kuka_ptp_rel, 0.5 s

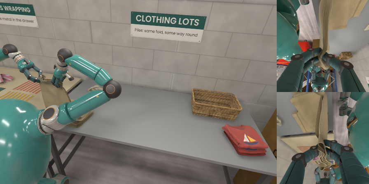R joints 146 92 -57 129 -41 82 91, 298 -117 340, 15 48 -86, -99 14 -9, 0, tips 0 -8 147, 12 8 147, -12 8 148. L joints 123 78 -41 124 -44 69 79, 319 31 340, -6 -71 -70, 99 -13 5, 0, tips 0 4 144, 12 -11 147, -12 -11 146. Torso joints 360. Base. Camera -439 -762 828, 84 17 -52, 22 -97 4

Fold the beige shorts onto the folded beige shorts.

R: PTP_REL {A1 -2.19, A2 2.26, A3 0.17, A4 5.31, A5 0.63, A6 -3.50, A7 1.18}
L: PTP_REL {A1 -2.79, A2 1.42, A3 -0.30, A4 4.59, A5 0.04, A6 -2.64, A7 1.38}
